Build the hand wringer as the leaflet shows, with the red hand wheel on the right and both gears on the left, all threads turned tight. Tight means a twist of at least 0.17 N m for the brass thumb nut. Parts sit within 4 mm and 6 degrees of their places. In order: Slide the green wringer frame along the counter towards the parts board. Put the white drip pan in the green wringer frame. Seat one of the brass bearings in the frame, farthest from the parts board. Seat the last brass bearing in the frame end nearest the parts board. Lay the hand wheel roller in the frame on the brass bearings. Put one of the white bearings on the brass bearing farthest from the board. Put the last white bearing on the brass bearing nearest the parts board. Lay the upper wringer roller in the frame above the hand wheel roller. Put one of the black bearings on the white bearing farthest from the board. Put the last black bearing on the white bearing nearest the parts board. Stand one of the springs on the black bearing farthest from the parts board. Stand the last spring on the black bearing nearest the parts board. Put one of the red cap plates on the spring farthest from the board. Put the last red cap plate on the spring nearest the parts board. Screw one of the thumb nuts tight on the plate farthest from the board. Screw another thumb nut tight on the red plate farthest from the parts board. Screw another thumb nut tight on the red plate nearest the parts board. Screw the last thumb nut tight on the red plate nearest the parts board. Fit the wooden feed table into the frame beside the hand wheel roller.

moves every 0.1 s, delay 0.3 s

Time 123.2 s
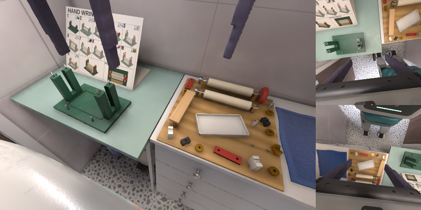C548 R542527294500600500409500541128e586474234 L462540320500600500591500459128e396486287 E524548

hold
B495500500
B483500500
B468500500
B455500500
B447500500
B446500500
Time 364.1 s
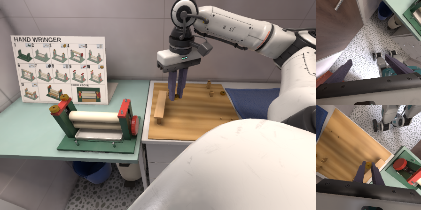C542 R513582352500600500413500451022e584534338 L403542221500600500567500574128e415488147 E452542

R459484489500476500500
R459485489500476501500
R461486490500478501500
R465487491500481501500
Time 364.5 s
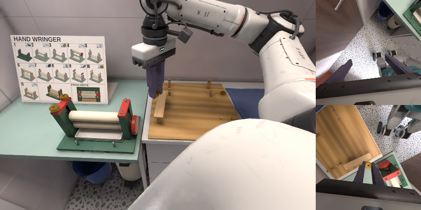C542 R495575347501600500437500422022e568526344 L404542221500600500567500574128e415488147 E452542

R473492493501486501500
R481498495501491501500
R489506497500493500500
R495511499500494500500
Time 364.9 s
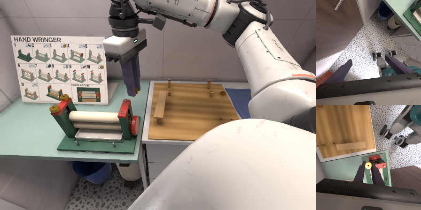C542 R479569342500600499466500406022e551522347 L403542221500600500567500574128e415488147 E452542

R499509500
R500503500500499501500
hold
hold
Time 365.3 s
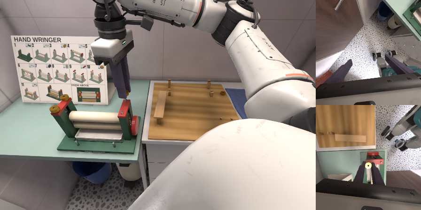C542 R473571341500600500478500402022e545522347 L403542221500600500567500574128e415488147 E452542

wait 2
R501500500
hold
R500500500
hold
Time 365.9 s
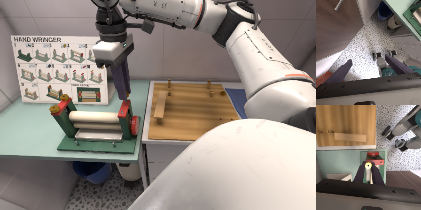C542 R473572341500600500479500402022e546522347 L403542221500600500567500574128e415488147 E452542

hold
R500502500
R500504500
R500505500500500499500
R501505500
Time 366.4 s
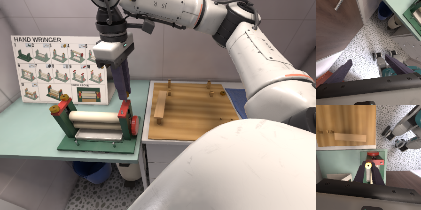C542 R473572341500600500479500402022e546522347 L403542221500600500567500574128e415488147 E452542

R501506499
R500506500
R500506500
R500504500
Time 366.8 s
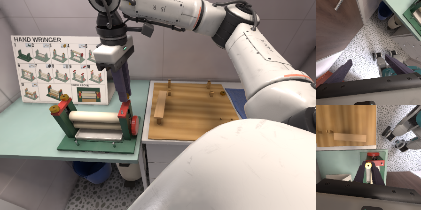C542 R473574341500600500479500402022e546523347 L403542221500600500567500574128e415488147 E452542

hold
hold
R500502500500524500500e502496499
R500502500500548500500
R500502500500558500500
